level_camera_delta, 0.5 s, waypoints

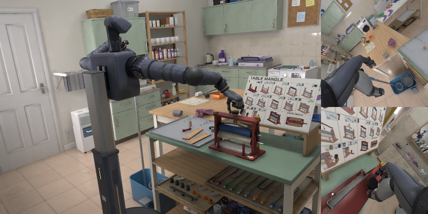R 399 455 1446, 0 100 -1, 89 0 -46, 28, tips 15 17 124, 16 76 126, 7 43 68, -10 41 60, -22 40 54. L -243 189 2081, 0 100 1, -74 0 -67, 75, tips 15 -2 125, 24 -92 125, 6 -92 126, -10 -40 66, -21 -40 59. Base. Camera 701, -2 26 97, 100 8 0

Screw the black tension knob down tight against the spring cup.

R499501501500398501501t500500500i500500500m500500505r500499506l500499504 L500500501500500500501t500500500i500500500m500500500r500500500l500500499 B500500500
